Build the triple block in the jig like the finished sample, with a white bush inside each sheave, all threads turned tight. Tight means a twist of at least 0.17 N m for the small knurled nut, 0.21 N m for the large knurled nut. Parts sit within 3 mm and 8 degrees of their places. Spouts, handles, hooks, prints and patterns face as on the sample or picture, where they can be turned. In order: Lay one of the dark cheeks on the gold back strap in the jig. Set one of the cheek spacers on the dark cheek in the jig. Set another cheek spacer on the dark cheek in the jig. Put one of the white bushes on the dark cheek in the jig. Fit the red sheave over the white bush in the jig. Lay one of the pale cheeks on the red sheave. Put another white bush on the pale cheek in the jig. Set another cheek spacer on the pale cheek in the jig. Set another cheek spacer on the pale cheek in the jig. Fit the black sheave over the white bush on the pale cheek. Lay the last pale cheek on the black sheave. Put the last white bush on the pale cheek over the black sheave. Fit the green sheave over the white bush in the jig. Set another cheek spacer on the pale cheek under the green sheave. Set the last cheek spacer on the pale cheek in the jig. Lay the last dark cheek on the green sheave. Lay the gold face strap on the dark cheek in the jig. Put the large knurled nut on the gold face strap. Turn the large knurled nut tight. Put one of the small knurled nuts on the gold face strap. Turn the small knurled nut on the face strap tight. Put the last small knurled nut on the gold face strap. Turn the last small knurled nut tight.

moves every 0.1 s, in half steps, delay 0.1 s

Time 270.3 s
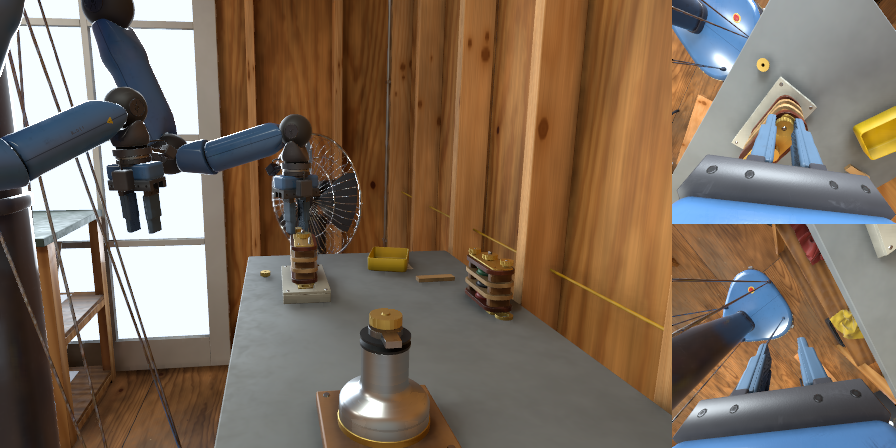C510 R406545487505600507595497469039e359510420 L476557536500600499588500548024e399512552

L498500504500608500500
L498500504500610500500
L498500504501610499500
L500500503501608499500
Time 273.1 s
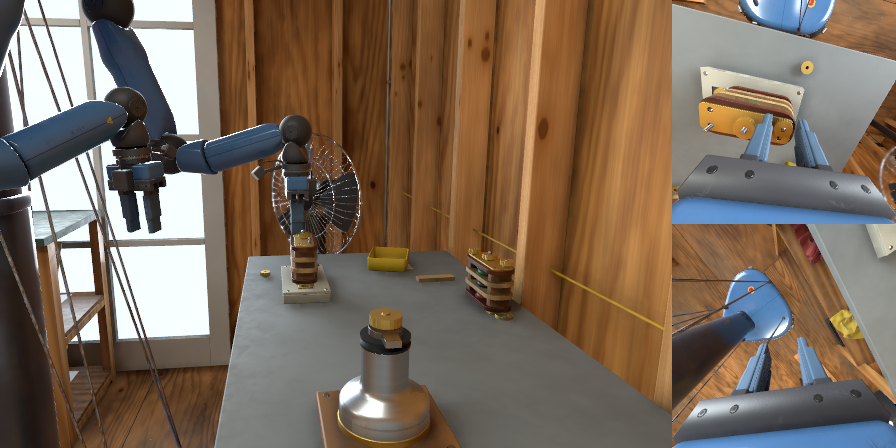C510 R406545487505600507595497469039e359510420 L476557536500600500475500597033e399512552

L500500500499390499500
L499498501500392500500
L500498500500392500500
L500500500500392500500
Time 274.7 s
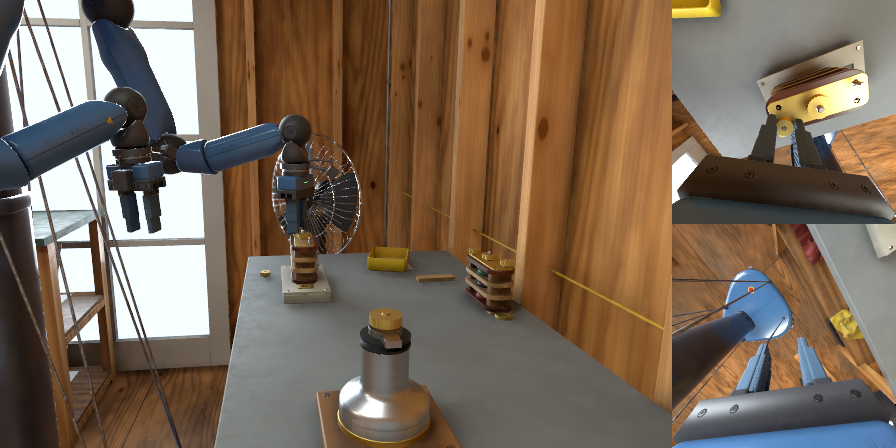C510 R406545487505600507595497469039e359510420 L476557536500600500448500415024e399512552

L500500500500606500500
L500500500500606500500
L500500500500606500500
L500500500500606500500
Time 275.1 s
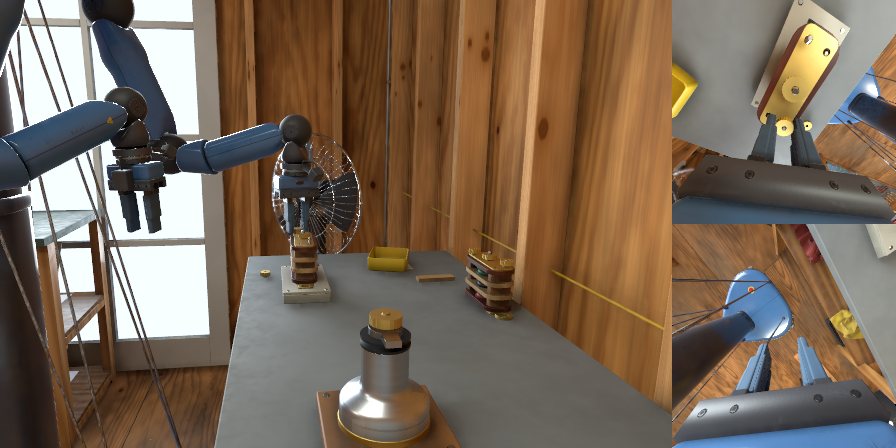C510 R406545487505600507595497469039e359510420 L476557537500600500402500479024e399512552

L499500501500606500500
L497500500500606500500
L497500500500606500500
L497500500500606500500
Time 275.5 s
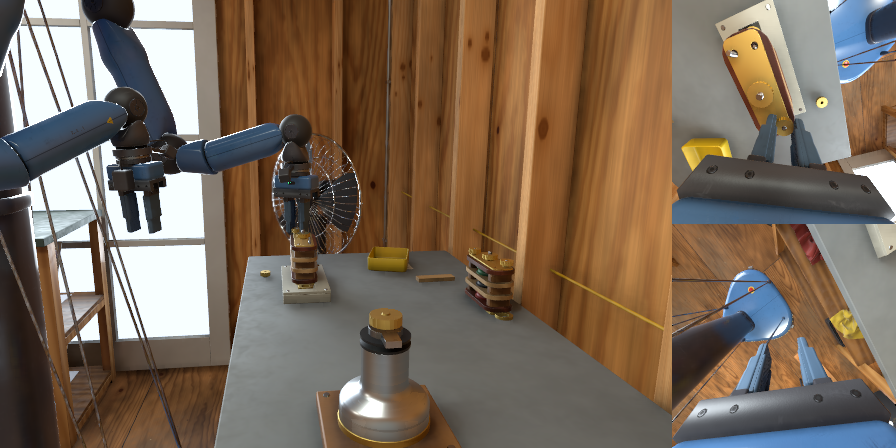C510 R406545487505600507595497469039e359510420 L476557537500600500412500548024e399512552

L499500501500606500500
L499500501501606501500
L499500501501606501500
L499500501500606500500
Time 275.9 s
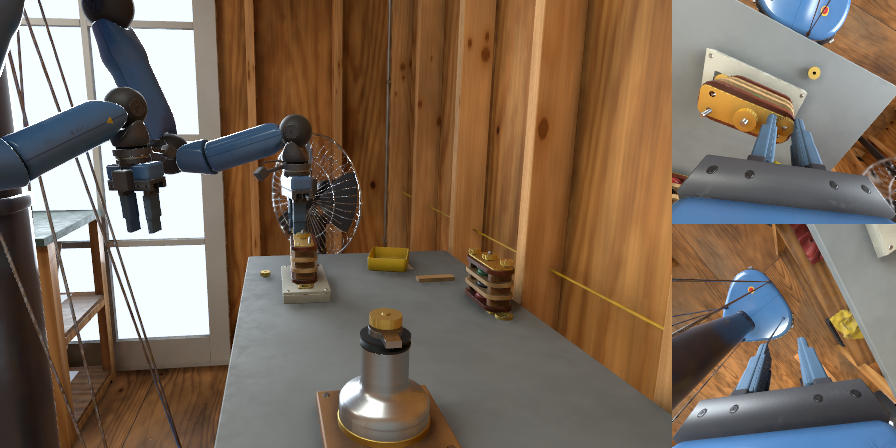C510 R406545487505600507595497469039e359510420 L476557536500600500475500597024e399512552

L499500501500606500500
L497500503500606500500
L497500503500606500500
L499500501501608499500
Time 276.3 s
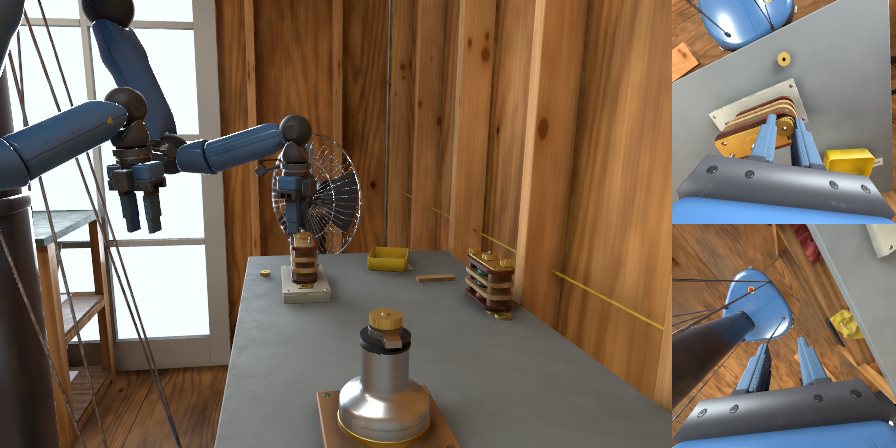C510 R406545487505600507595497469039e359510420 L476557536500600499561500580025e399512552

L501500501501608499500
L500500500500606500500
L500500500500608500500
L499500499500608500500
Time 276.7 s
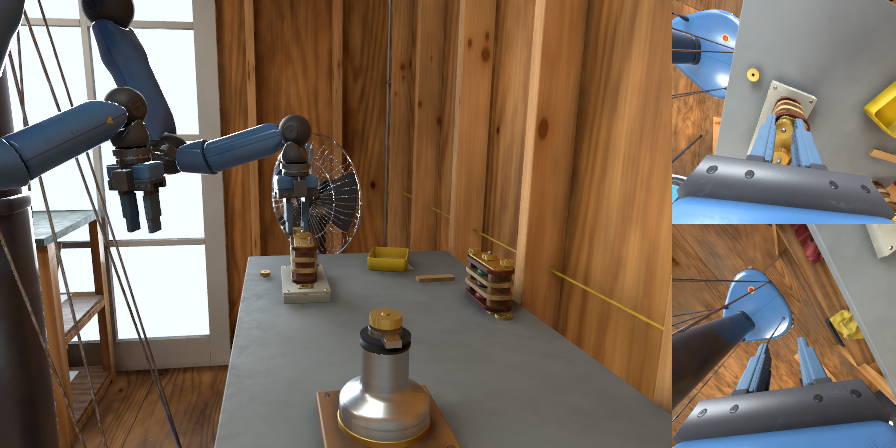C510 R406545487505600507595497469039e359510420 L476557537500600500598500521025e399512552

L499500499500606500500
L499500499500608500500
L499500501500608500500
L499500501501606499500
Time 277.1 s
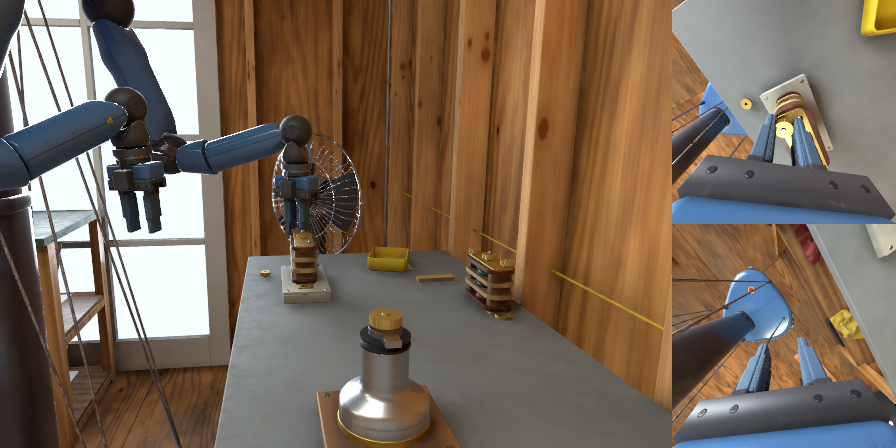C510 R406545487505600507595497469039e359510420 L476557536500600499576500435025e399512552

L499500501501606499500
L499500501500600500500
L499500501501562501500
L499500501500522500500
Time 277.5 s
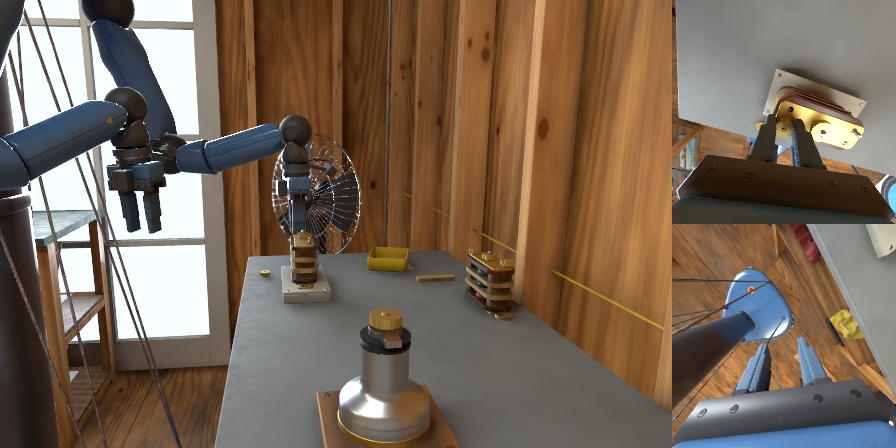C510 R406545487505600507595497469039e359510420 L476557536500600500520500402024e399512552

L499500501500504500500
hold
L499500501500502500500
L499500501500516500500
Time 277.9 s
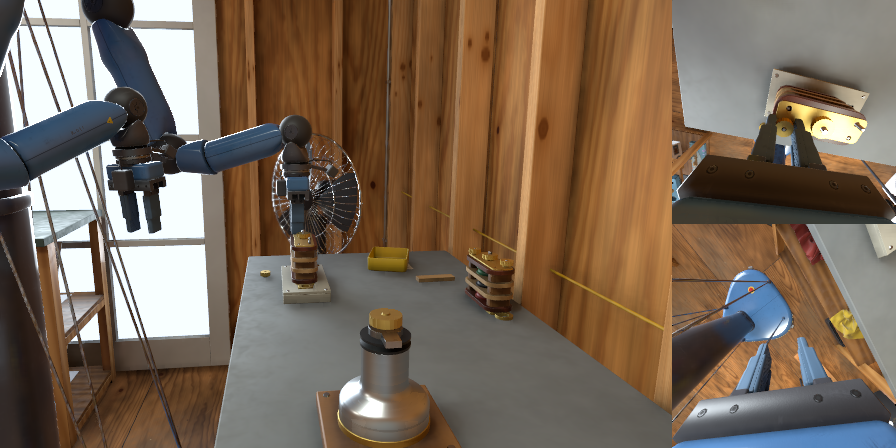C510 R406545487505600507595497469039e359510420 L476557536500600500517500402024e399512552

L500500503500530500510
L500500503500522500500
hold
L499498501500502500500
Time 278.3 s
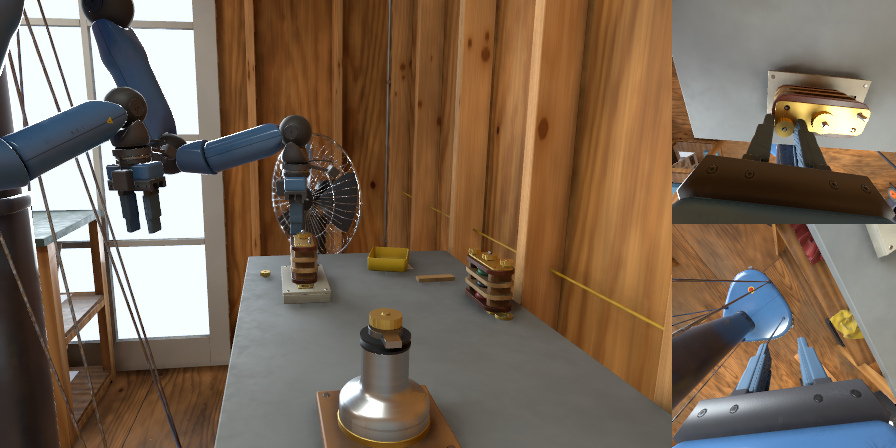C510 R406545487505600507595497469039e359510420 L476557537500600500503500400034e399512552

L500498500
hold
hold
hold
hold
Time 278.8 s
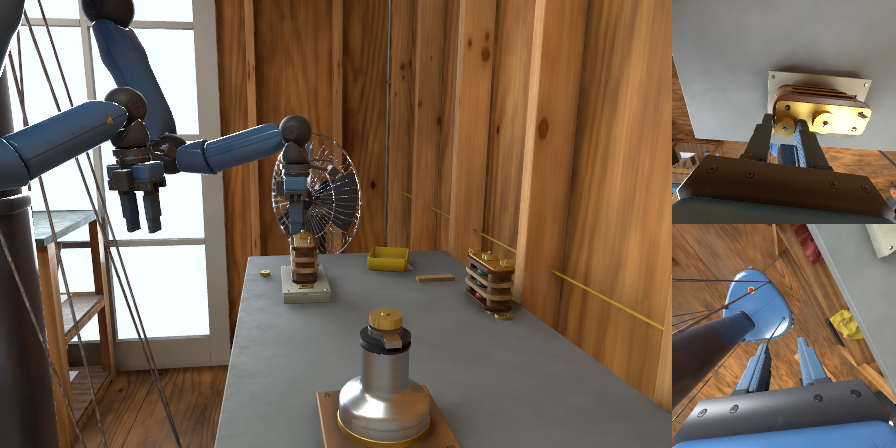C510 R406545487505600507595497469039e359510420 L476557537500600500502500400034e399512552

L500490500
L500480500500500500511
L499472501500494497500
L497466503498486494500
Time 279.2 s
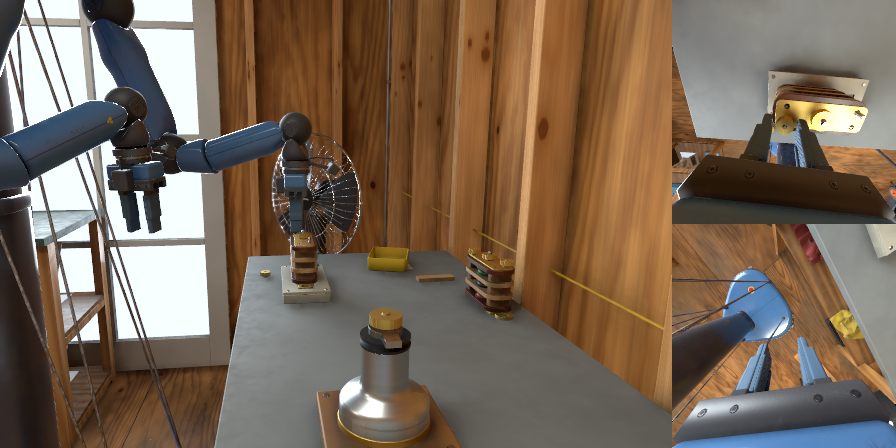C510 R406545487505600507595497469039e359510420 L476555537500600500502500400034e399512552

L494472505496472490500
L491480508494460487500
L485488510491450487500
L484492512488442487500
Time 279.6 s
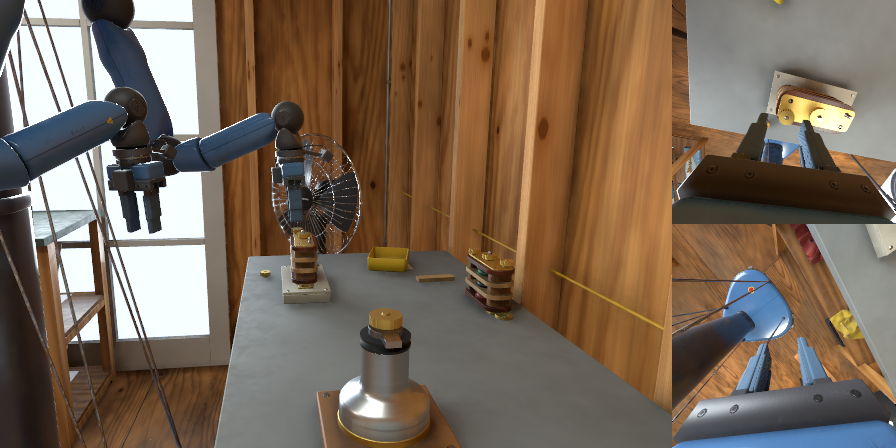C510 R406545487505600507595497469039e359510420 L475549538508600498522496403045e395513553

L481496512488440489500
L480500510488440492500
L480504510486440494500
L481506509485440495500
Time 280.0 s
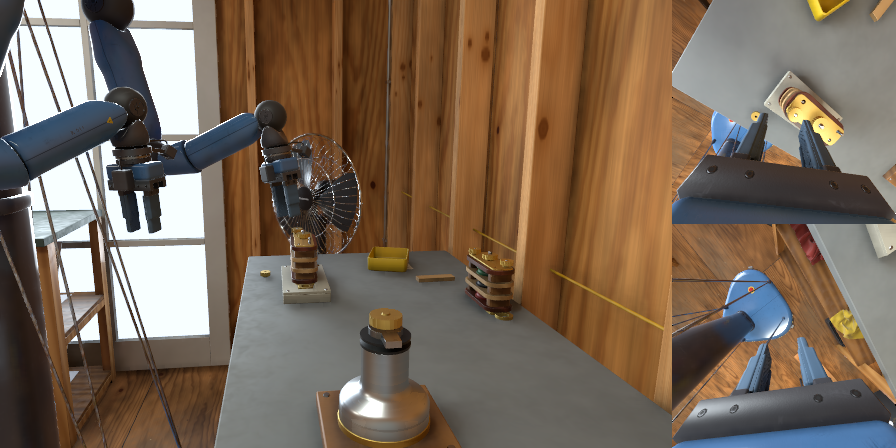C510 R406545487505600507595497469039e359510420 L471548540518598494562484423045e385516555

L481506509483440496500
L481506509482440497500
L481506506482440497500
L481508506483440499500
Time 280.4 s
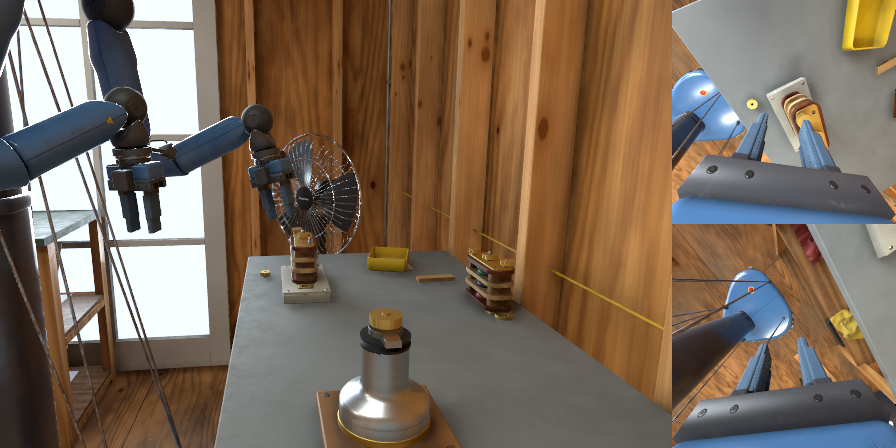C510 R406545487505600507595497469039e359510420 L467549542525597492589474462045e377517557

L481508506482440500500
L483508505479440500500
L483510502479442500500
L483510502479442503500
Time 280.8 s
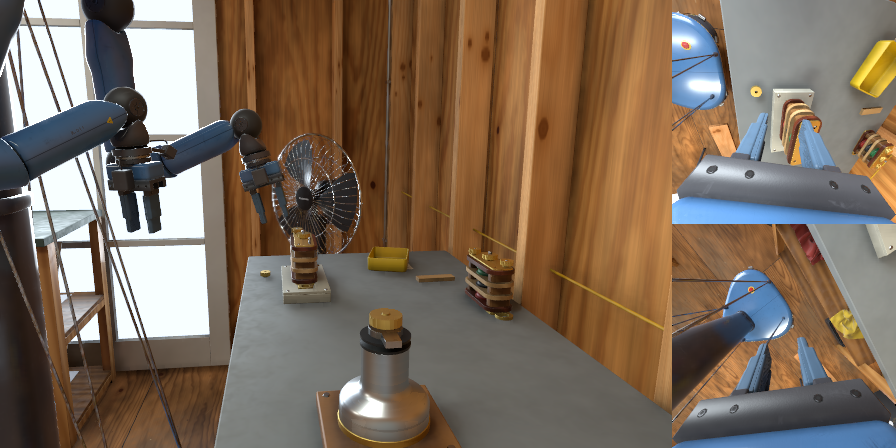C510 R406545487505600507595497469039e359510420 L463551543529595490595471510045e369518558

L484510500479442503500
L486510499477442501500
L485510498476442503500
L487510498477442504500
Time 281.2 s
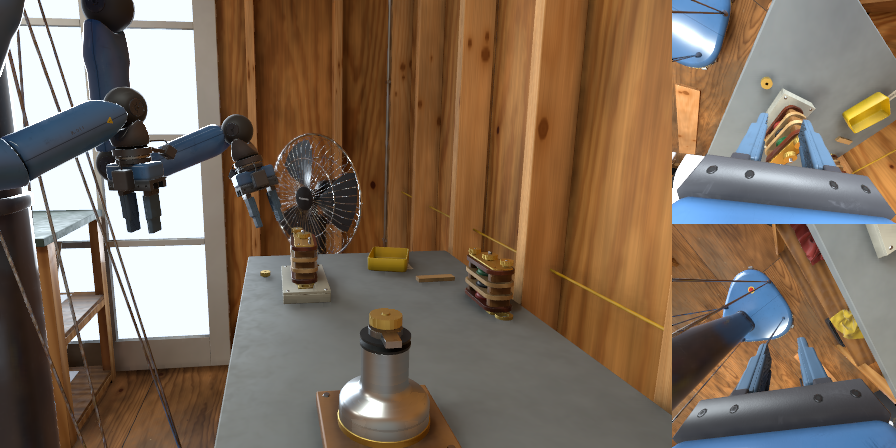C510 R406545487505600507595497469039e359510420 L459554543533594488578480560045e361518559

L489512496477442504500
L490512495476442506500
L490510495474442504500
L490510495474444504500
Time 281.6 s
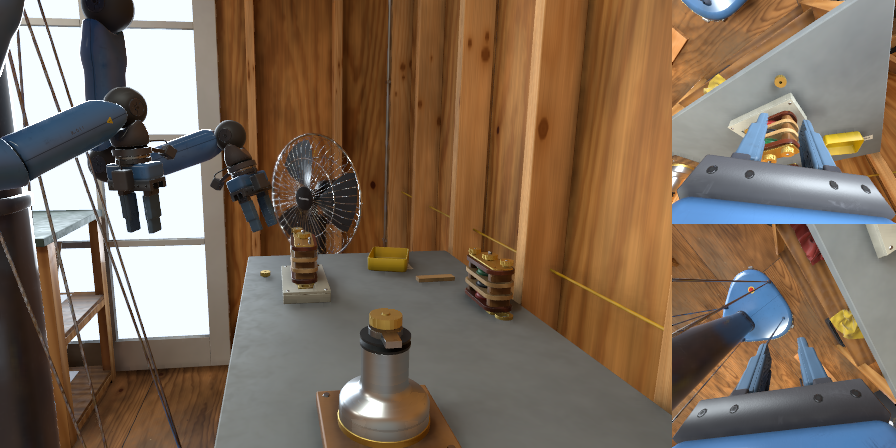C510 R406545487505600507595497469039e359510420 L456556543535593487549494587045e358518559

L492510494473444505500
L493510495474444507500
L495510494474444507500
L498510494473444505500
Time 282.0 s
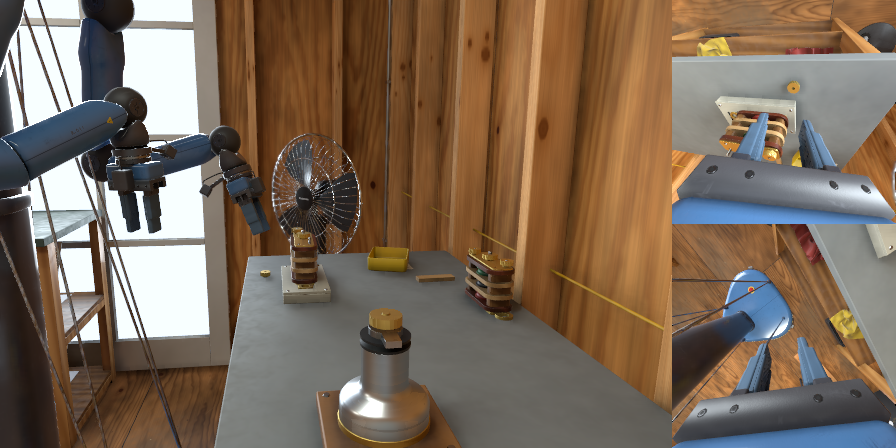C510 R406545487505600507595497469039e359510420 L455558541538591484507514599045e354517560

L498510494471444507500
L498508494471444507500
L499508496471444507500
L499508496471444507500
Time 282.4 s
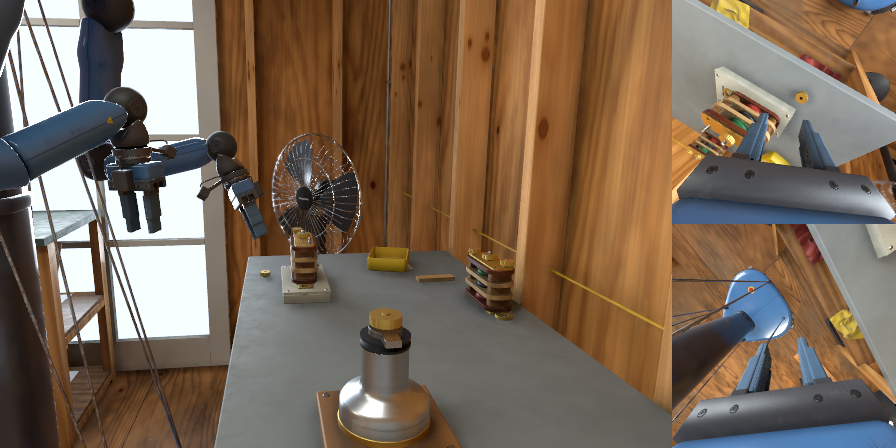C510 R406545487505600507595497469039e359510420 L454560540541589482465534587045e351517560

L502510496471446510500
L502510496470446508500
L503508497470444508500
L503508497470446508500
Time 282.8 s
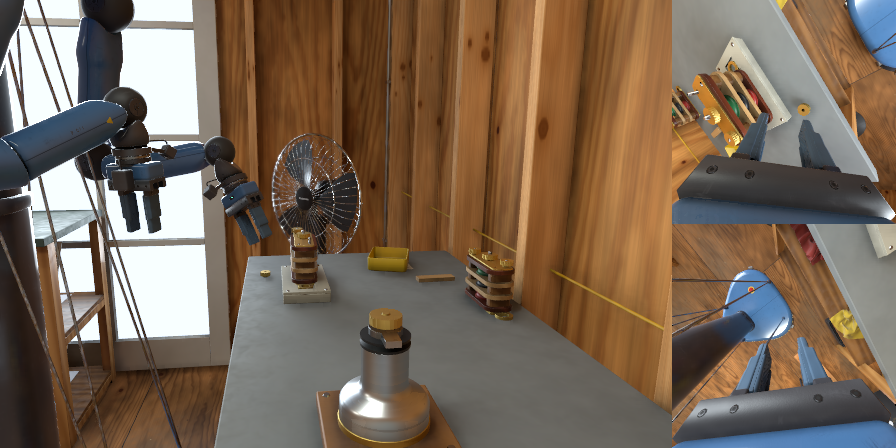C510 R406545487505600507595497469039e359510420 L454562539544588480431547555045e349516560

L503508497470446508500
L503508500470446508500
L506508500470446508500
L506510500468446509500
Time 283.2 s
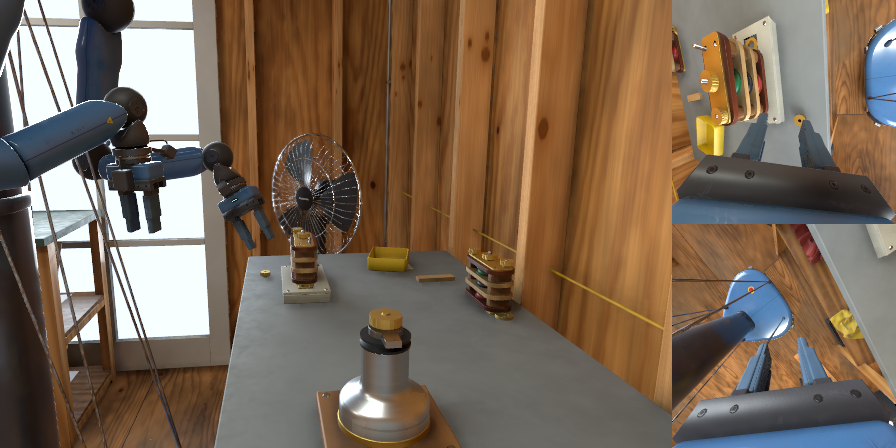C510 R406545487505600507595497469039e359510420 L455565539547585479413549504045e348516560

L504510502468448509500
L503510503468448509500
L503510503468446509500
L504512504468446509500
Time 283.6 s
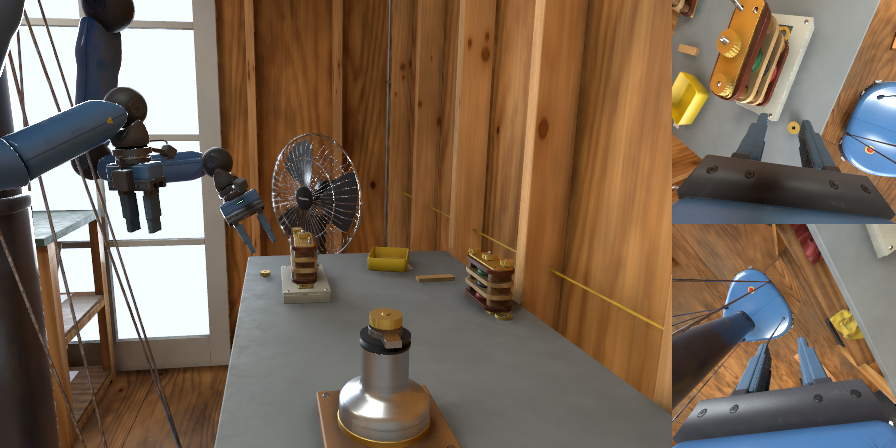C510 R406545487505600507595497469039e359510420 L456567539550584478418538458045e347516560

L504514504468448512500
L504514504468450512500
L505514506471454510500
L502516506475458508500
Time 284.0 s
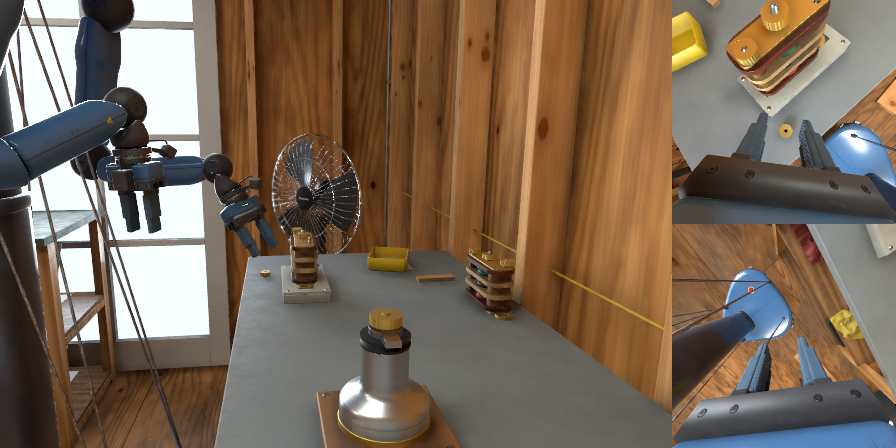C510 R406545487505600507595497469039e359510420 L457570540552583478440517422045e347516560

L501514504480466507500
L500512503484474506500
L500512503490484504500
L501512501496492501500
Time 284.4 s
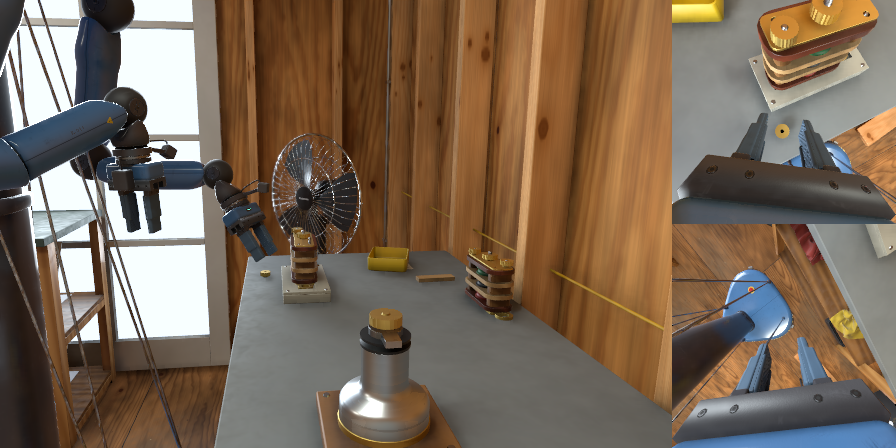C510 R406545487505600507595497469039e359510420 L458573541553582478458503409045e347516560

L500508500
hold
hold
hold
L500506500
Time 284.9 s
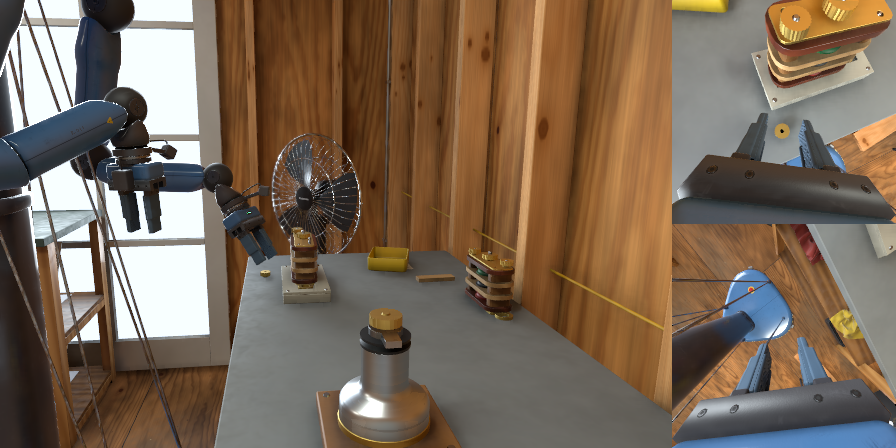C510 R406545487505600507595497469039e359510420 L458575541553582478462501408045e347516560

L500516500
L501526499
L501534499499500501500
L500528500
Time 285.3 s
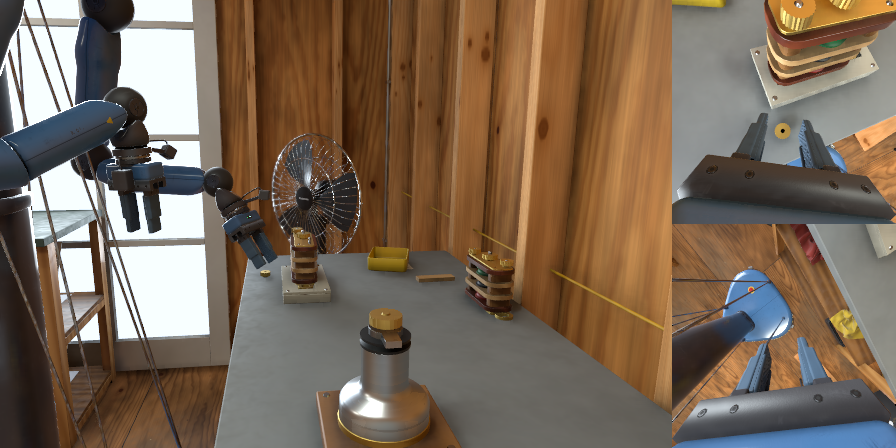C510 R406545487505600507595497469039e359510420 L458579541553582478461500408045e349516560

L500518500
L500510500
hold
hold
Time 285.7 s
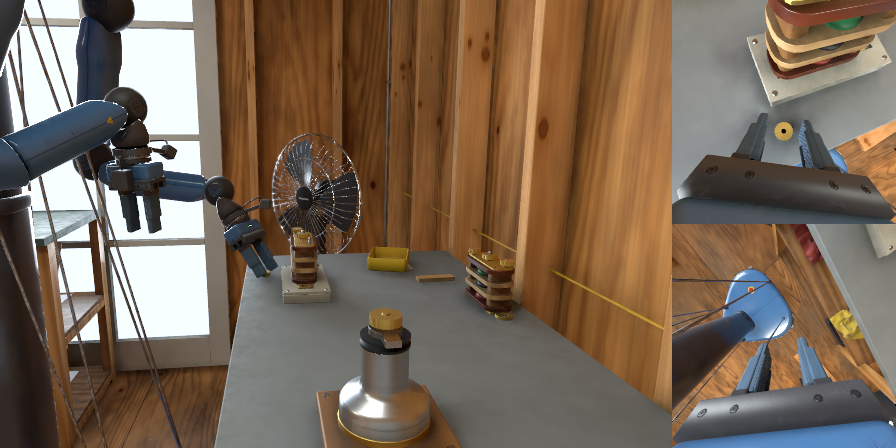C510 R406545487505600507595497469039e359510420 L458583541553582478462500408045e349516560

L500498500500500500469
hold
hold
hold
hold
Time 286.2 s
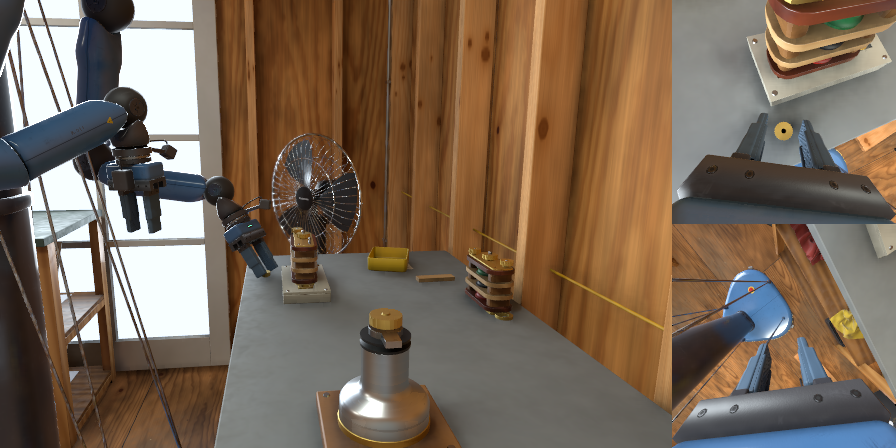C510 R406545487505600507595497469039e359510420 L458583541553582478462500408038e349516560

hold
hold
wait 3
L500492500
L500480500
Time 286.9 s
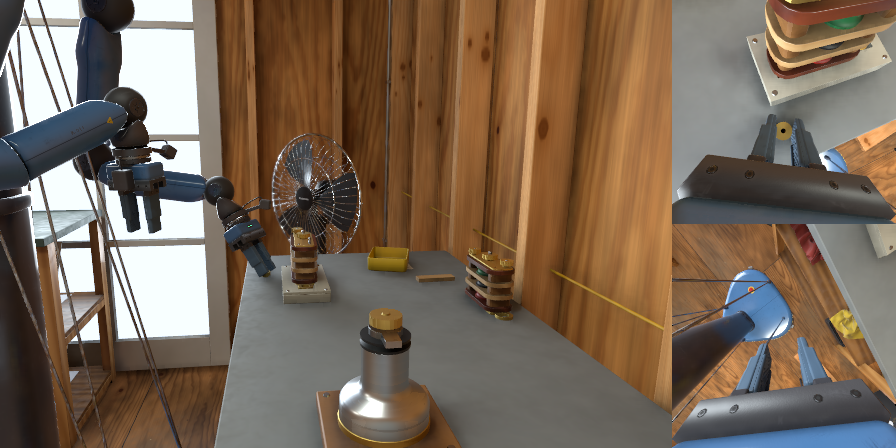C510 R406545487505600507595497469039e359510420 L458583541553582478462500408024e349516560

L500464500500502500500
L501448499499504499500
L503430495500508500500
L508416491500510500500
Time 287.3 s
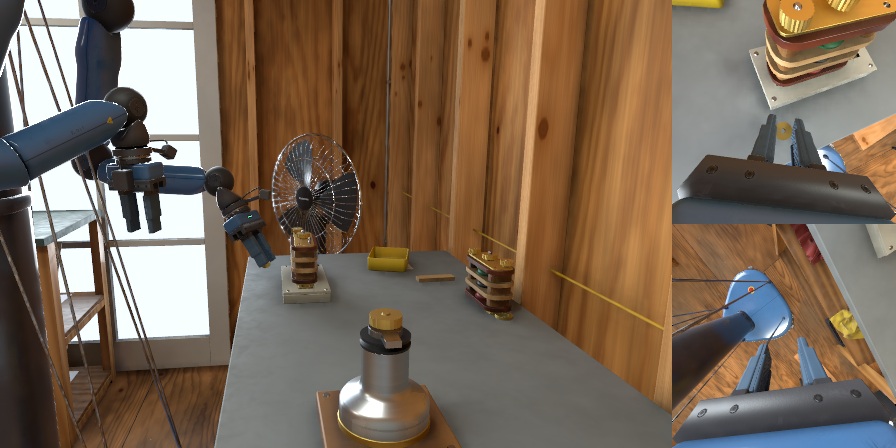C510 R406545487505600507595497469039e359510420 L458573541552582476459500409024e348516559

L517402483500514500500
L529398469500518500500
L547414450500518500500
L561436436500518500500
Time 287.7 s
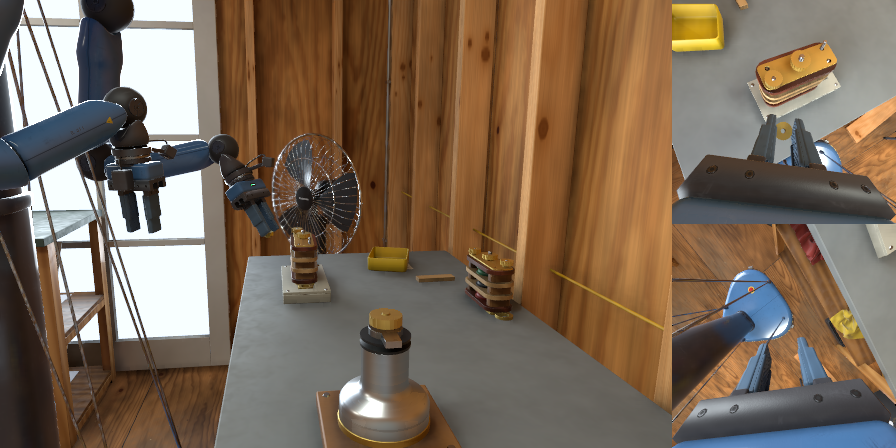C510 R406545487505600507595497469039e359510420 L463552536550582471449500414024e358518559

L565462432500516500500
L562486434499512501500
L550500445497508500500
L536508460499506499500
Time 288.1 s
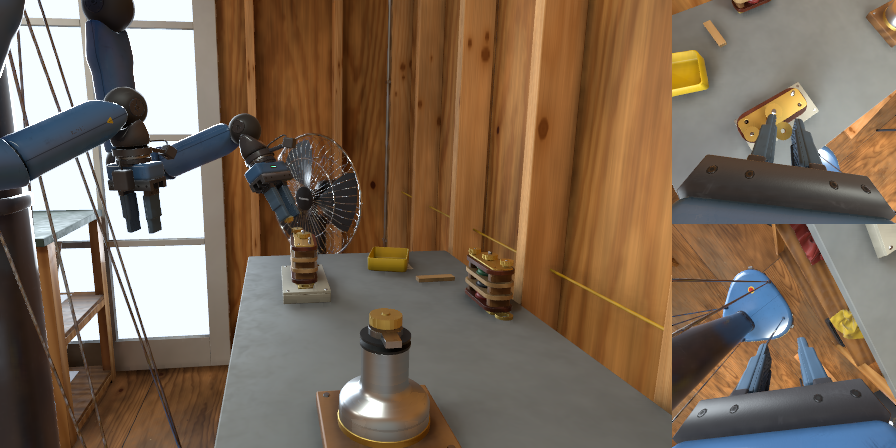C510 R406545487505600507595497469039e359510420 L477546521546582466440500420024e375518556

L521514476
L509514489
L501508499
hold
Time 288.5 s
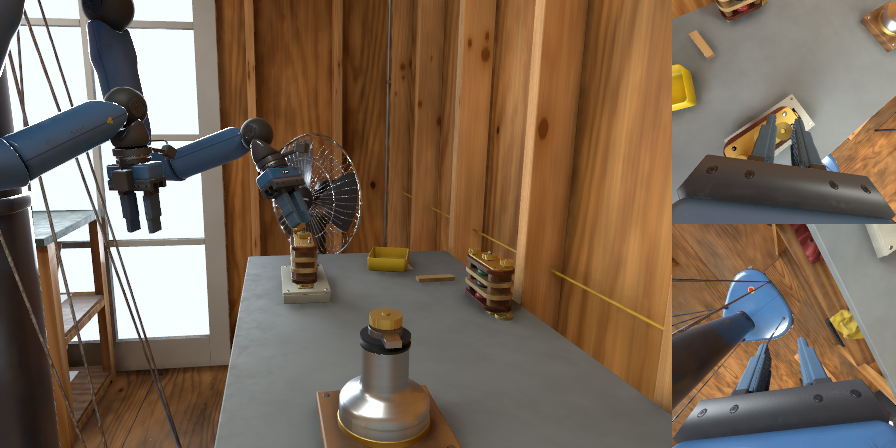C510 R406545487505600507595497469039e359510420 L481548516545582465439500421024e378517555

hold
L500500500
L501500499
L504500496
L507500493
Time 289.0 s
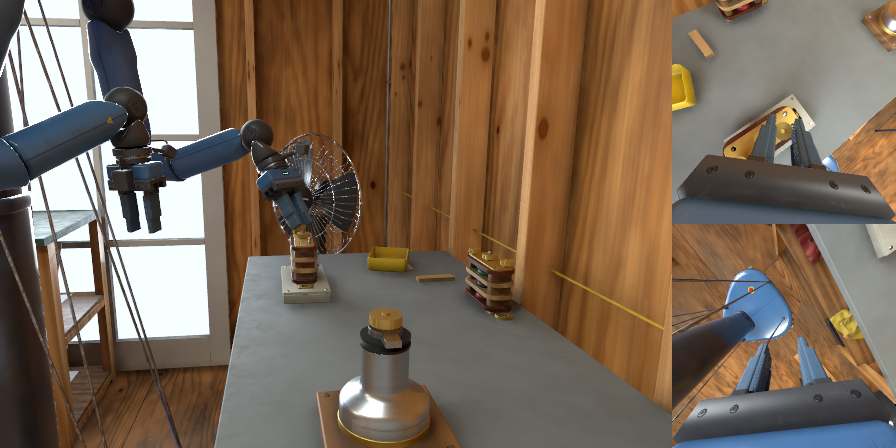C510 R406545487505600507595497469039e359510420 L481549516545582465439500421024e379517555

L516502485
L524504482
L522506483
L515512487
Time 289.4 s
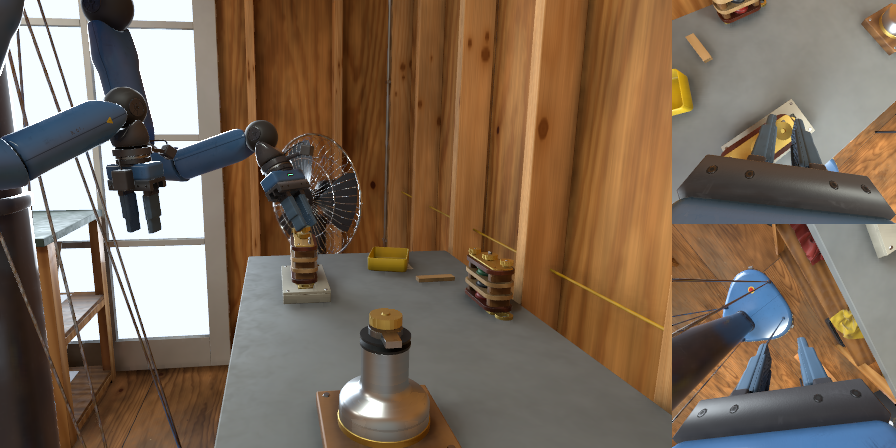C510 R406545487505600507595497469039e359510420 L484549513545582465439500421024e382517554

L507514493
L501514499
L499514501
L499510501
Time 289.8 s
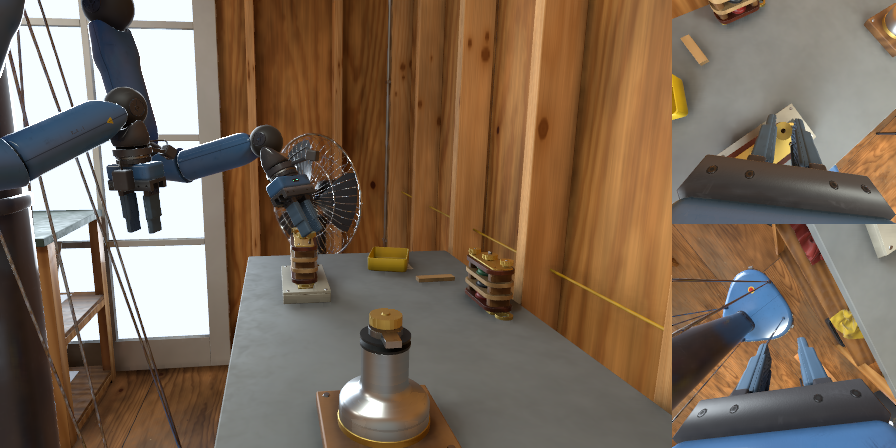C510 R406545487505600507595497469039e359510420 L487552512545582465439500421024e384516553

L500506500
hold
hold
hold
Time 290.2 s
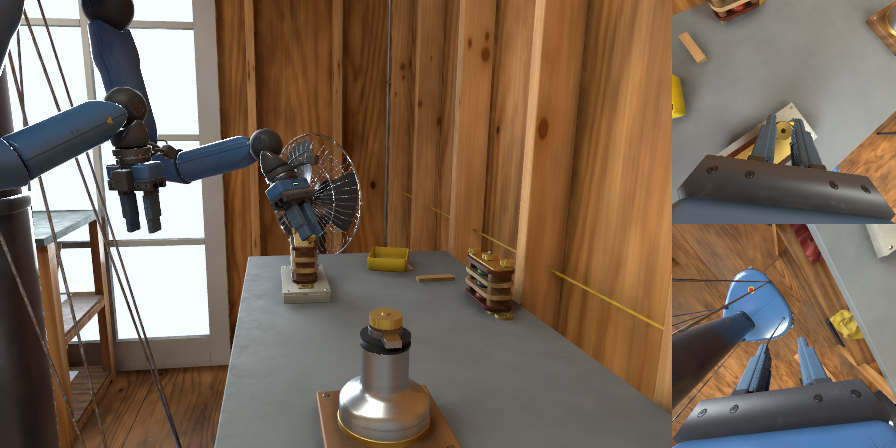C510 R406545487505600507595497469039e359510420 L487554512546582465439500421024e383516554

L500500500501500501510
hold
hold
hold
L500500500503500503500
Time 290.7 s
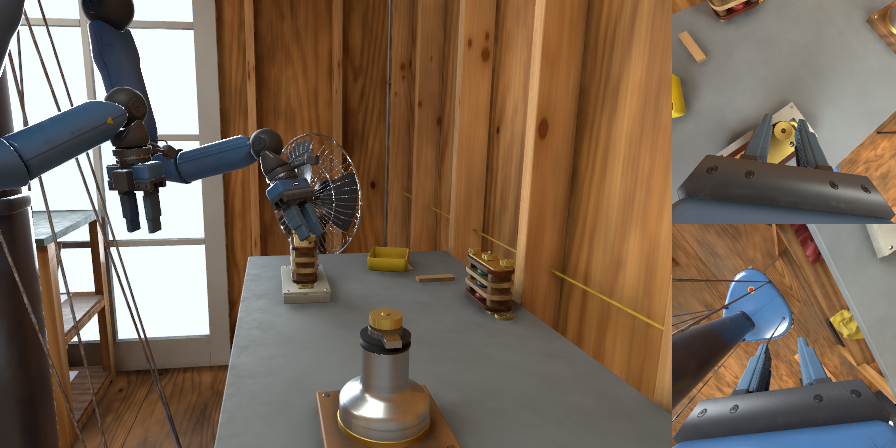C510 R406545487505600507595497469039e359510420 L487554512545582465439500421034e384516553

L499500501505498509500
L499504501514496522500
L497506503528498537500
L497506503535498546500
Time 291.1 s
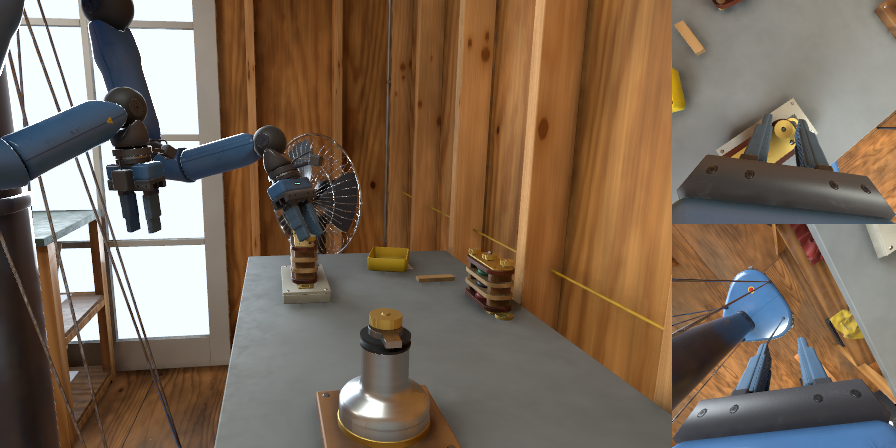C510 R406545487505600507595497469039e359510420 L486555512538588470440499420034e388515552

L496506504537496548500
L496502504530494540500
L497498503521492527500
L496498501510494515500
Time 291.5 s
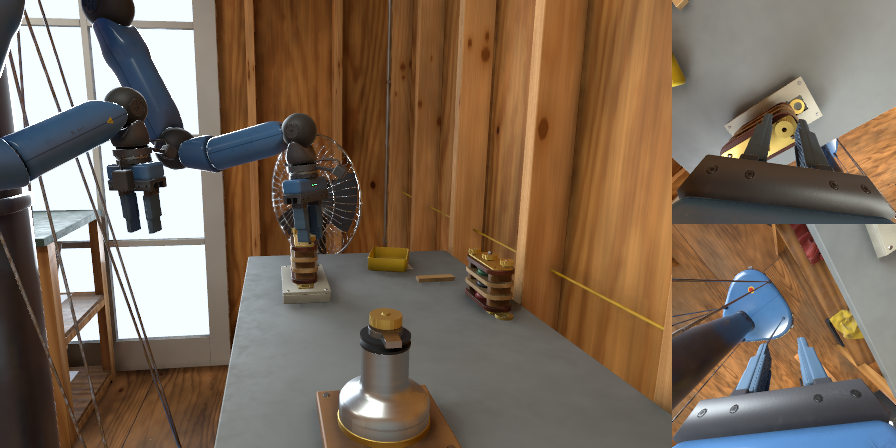C510 R406545487505600507595497469039e359510420 L486556513504600497443500418034e409506542

hold
L497500503501500501500
hold
hold
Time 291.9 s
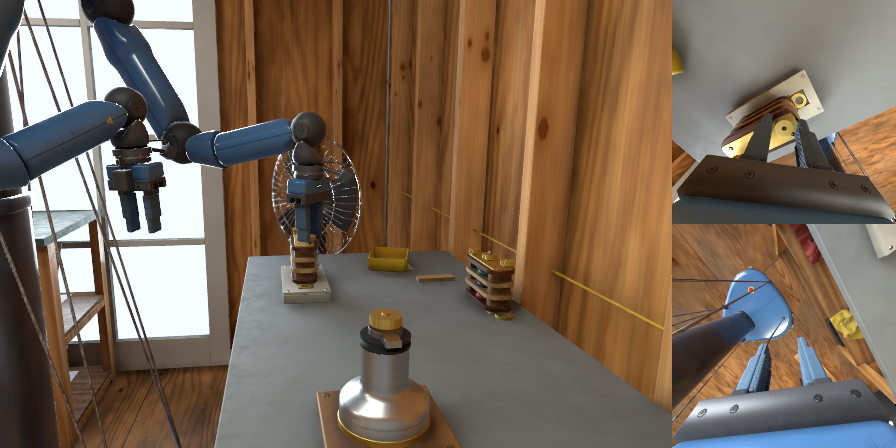C510 R406545487505600507595497469039e359510420 L485556513500600500445500417034e411505541

L501500499499500499486
hold
L500498500500500500500
hold
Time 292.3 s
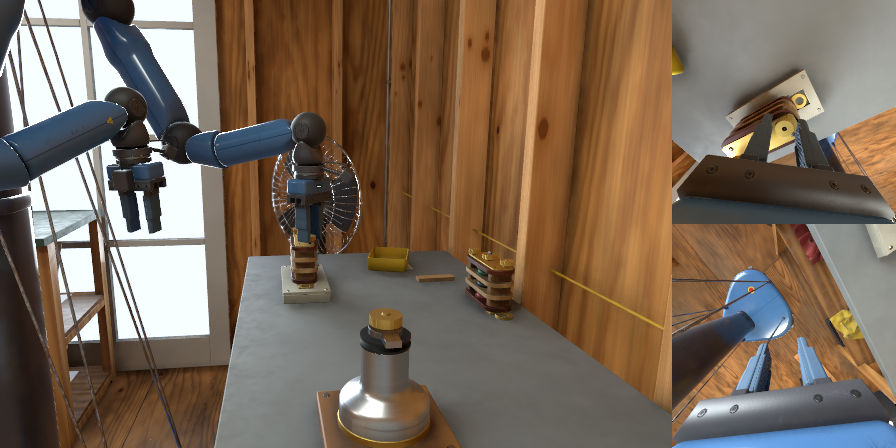C510 R406545487505600507595497469039e359510420 L485556513500600500445500417034e410505541

hold
hold
L499500501500524500500
L499500501500570500494
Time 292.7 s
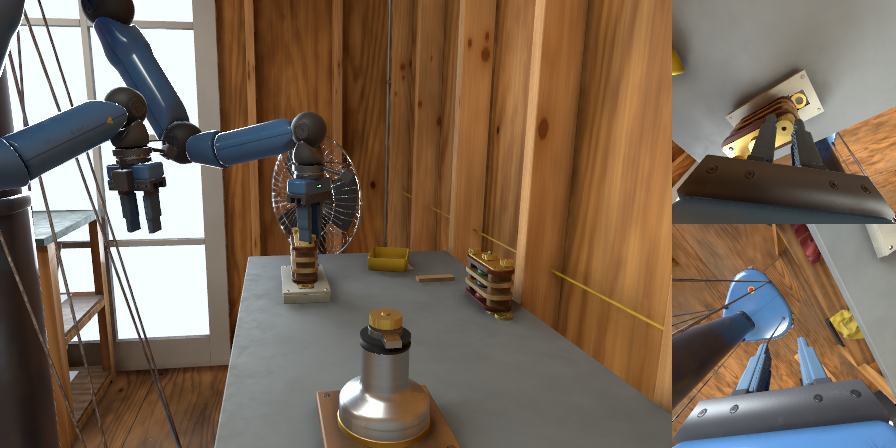C510 R406545487505600507595497469039e359510420 L485556513500600500445500417024e411505541

L499500501500600500500
L499500501500608500500
L499500501500608500500
L499500501501608501500
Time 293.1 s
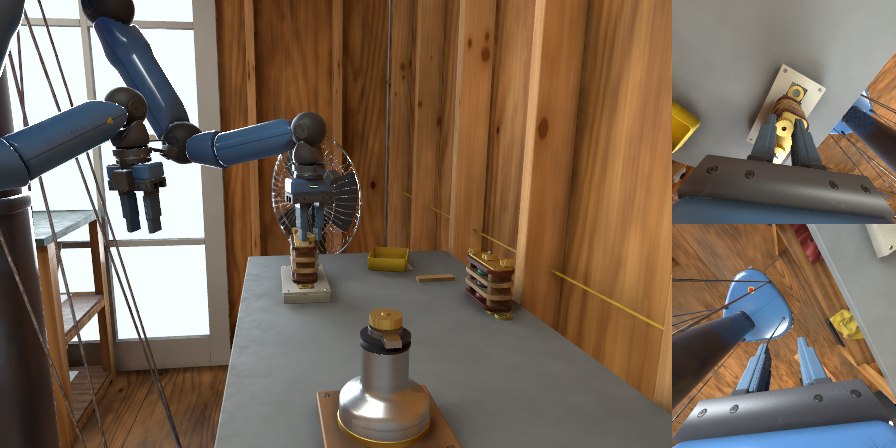C510 R406545487505600507595497469039e359510420 L485556513500600500402500478024e411505541

L499500501501608501500
L499500501500608500500
L497500500500610500500
L497500500500610500500
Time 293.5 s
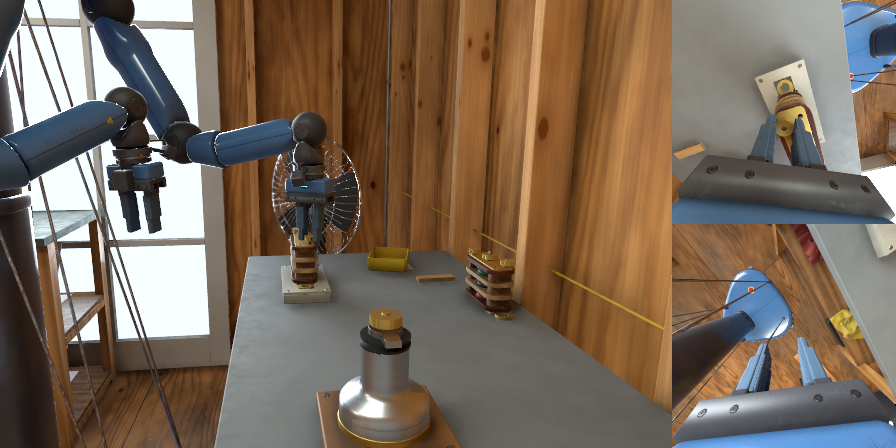C510 R406545487505600507595497469039e359510420 L485556513500600500418500558024e411505541

L499500501500608500500
L499500501501608501500
L499500501501608501500
L499500501500610500500
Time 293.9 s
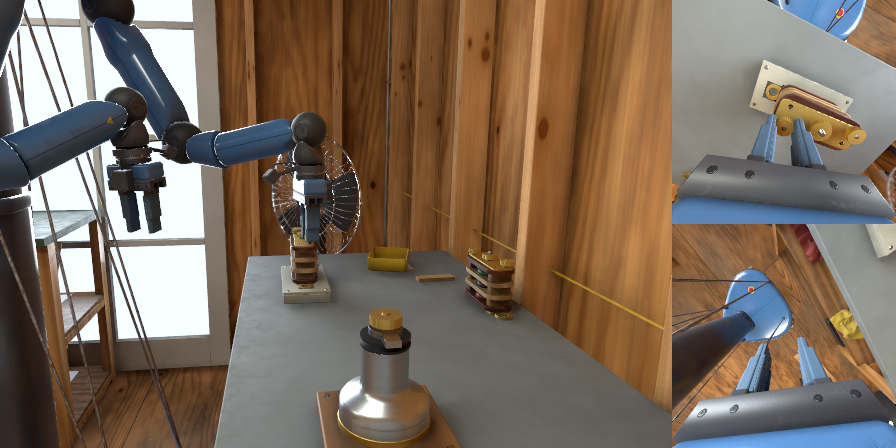C510 R406545487505600507595497469039e359510420 L485556513500600500478500597024e411505541

L497500503500608500500
L499500501500608500500
L500500503500610500500
L500500503500610500500
